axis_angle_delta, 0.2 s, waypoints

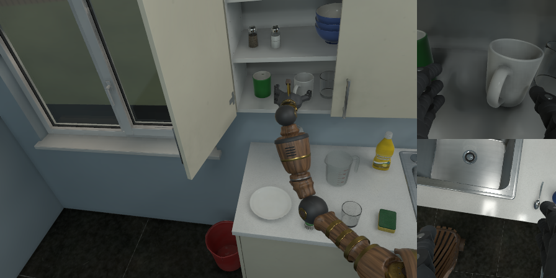R 419 -371 1253, 41 1 -91, 22 -97 9, 126, tips 0 -75 145, 23 74 147, 0 74 147, -23 74 147. L 782 559 1436, 97 -6 -22, -6 -100 0, 111, tips 0 65 145, 23 -63 147, 0 -63 146, -23 -63 146. Camera -410 511 2221, 72 27 -64, 23 -96 -15

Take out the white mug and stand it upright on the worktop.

right position: 0.0 -0.1 0.0
left position: 0.0 -0.2 0.1; rotation: 0.35 0.28 -0.89 1.1; gripper: 11.1; thumb: 0.0 0.0 0.0; index: 0.0 0.0 0.0; middle: 0.0 0.0 0.0; ring: 0.0 -0.1 0.0
